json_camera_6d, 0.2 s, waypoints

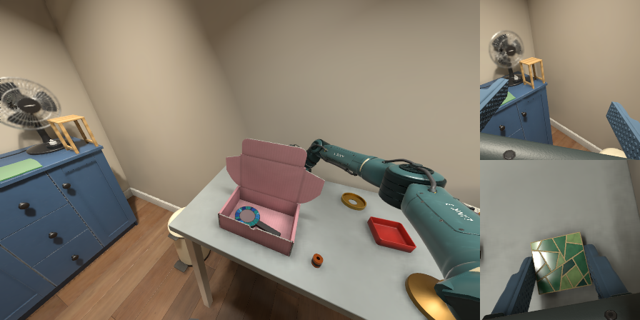R 212 90 742, -48 64 60, 34 -49 80, 53. L -515 -51 164, -31 -41 86, 92 10 38, 110. Base. Head -14 31. Camera 479, 0 -86 -52
{"right": {"position": [0.212, 0.090, 0.742], "rotation": [-0.808, -0.589, -0.020, 0.338, -0.490, 0.803], "gripper": 0.053}, "left": {"position": [-0.515, -0.051, 0.164], "rotation": [0.246, -0.905, -0.347, 0.918, 0.102, 0.384], "gripper": 0.110}, "base": [0.000, 0.000, 0.000], "head": [-0.248, 0.545]}

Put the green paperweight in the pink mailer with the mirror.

{"right": {"position": [0.212, 0.087, 0.740], "rotation": [-0.808, -0.589, -0.020, 0.338, -0.490, 0.804], "gripper": 0.043}, "left": {"position": [-0.512, -0.050, 0.167], "rotation": [0.249, -0.909, -0.335, 0.922, 0.117, 0.368], "gripper": 0.070}, "base": [0.000, 0.000, 0.000], "head": [-0.248, 0.545]}
